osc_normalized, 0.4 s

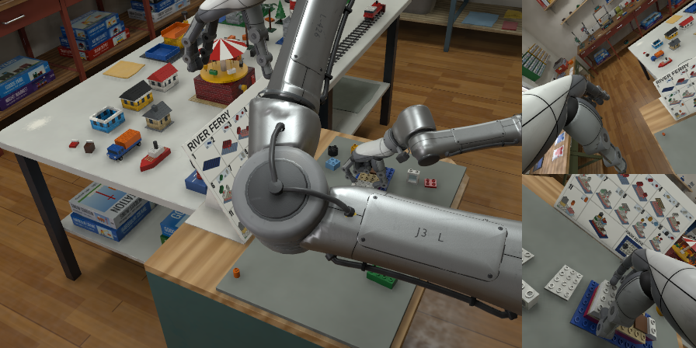R 561 -436 69, 2 1 -100, 100 -4 2, 28, tips 15 20 122, 17 80 123, 7 48 68, -11 47 60. L 672 -4 600, 0 0 -100, -100 0 0, 104, tips 9 10 133, 25 -112 135, 6 -113 135, -11 -113 131. Base. Camera 293 661 957, 37 -71 -60, -90 -42 -6

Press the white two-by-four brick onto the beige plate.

[-0.020, -0.022, -0.085, 0.003, -0.002, 0.001, 0.73, 0.000, 0.000, 0.000, 0.000, 0.000, 0.000, 0.000, 0.000, 0.000, 0.000, 0.000, 0.000, -0.001, 0.010, 0.000, 0.000, 0.000, 0.000, -1.00, 0.000, 0.000, 0.000, 0.000, 0.000, 0.000, 0.000, 0.000, 0.000, 0.000, 0.000, 0.000, 0.000, 0.000, 0.000]
